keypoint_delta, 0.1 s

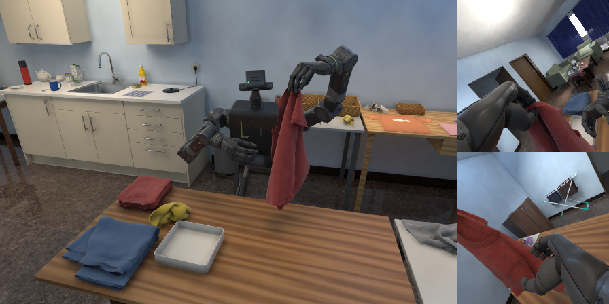R 95 509 1119, 99 17 -2, -3 4 -100, 53, tips 15 12 124, 21 80 125, 4 81 125, -13 81 122, -28 82 109. L 230 256 1071, -54 81 -23, 74 59 32, 0, tips 16 -46 121, 21 -59 125, 4 -58 124, -13 -54 122, -28 -56 109. Base. Camera 843, -1 42 91, 100 2 0

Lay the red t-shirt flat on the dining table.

R510499471492492522506503532t500500500i500501500m500500500r500500500 L500500500504503501497497498t501490495i499511496m500502499r500500500l500500500 B500500500
